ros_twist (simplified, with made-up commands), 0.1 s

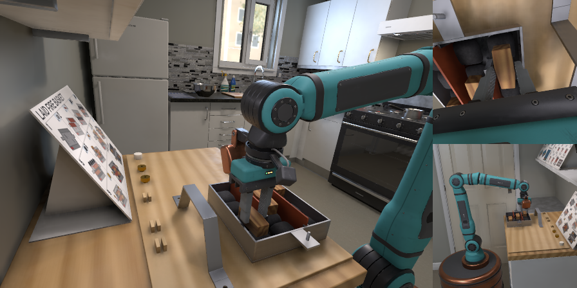R 537 48 74, -1 -3 -100, 96 27 -1, 35. Camera 716 420 355, -22 -92 -32, -98 20 7

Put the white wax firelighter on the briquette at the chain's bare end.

twist: {linear: {x: 0.033, y: -0.042, z: 0.130}, angular: {x: 0.00, y: 0.00, z: 0.00}}
gripper: {position: 0.035}
